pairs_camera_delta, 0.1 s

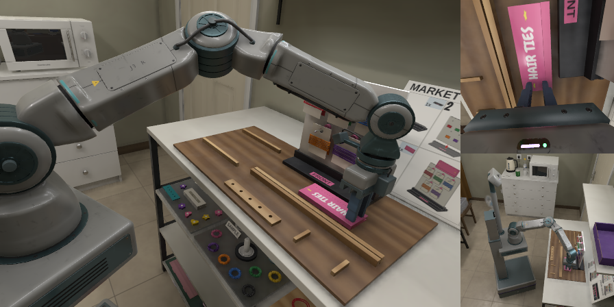R 274 130 588, -5 88 47, 83 -23 51, 21. Base. Camera 409, 5 -88 -47

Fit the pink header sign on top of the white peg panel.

position x=+3 y=+2 z=+1 rotation rx=+0.2 ry=+0.0 rz=-0.1 grip=-1 | base forward=+0 left=+0 turn_left=+0.0
